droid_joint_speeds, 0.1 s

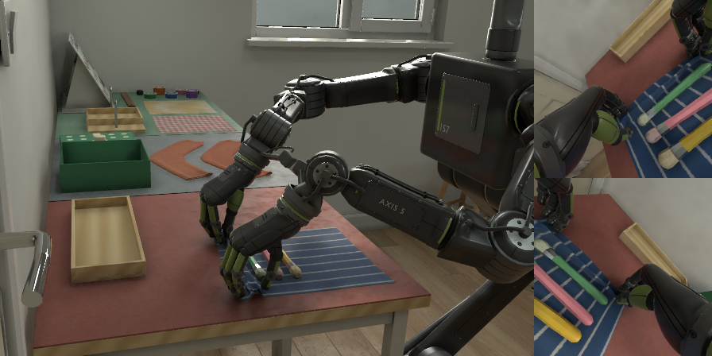R joints 81 10 -88 69 52 -66 57, 616 19 16, -2 -1 -100, 99 17 -2, 0, tips 15 43 126, 22 54 127, 3 52 126, -12 47 122, -27 49 109. L joints 52 33 -40 85 42 -75 20, 615 214 15, 1 -1 -100, -98 18 -1, 27, tips 15 -26 124, 21 -68 126, 4 -68 125, -13 -68 122, -28 -70 109. Torso joints 306. Base. Camera 874 1030 476, -31 -90 -31, -95 31 4

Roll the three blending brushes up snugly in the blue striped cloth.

[0.00, 0.00, 0.00, -0.01, 0.00, 0.00, 0.00, 1.00, 0.000, 0.000, 0.000, 0.000, 0.000, 0.000, 0.000, 0.000, 0.000, 0.000, 0.000, 0.000, 0.000, 0.000, 0.000, -0.01, 0.01, 0.00, 0.02, 0.00, 0.00, 0.01, 0.73, 0.004, -0.017, -0.001, 0.000, 0.024, 0.001, 0.000, 0.021, -0.001, 0.005, 0.025, -0.005, -0.002, 0.011, -0.006, 0.000, 0.000, 0.000, 0.00]
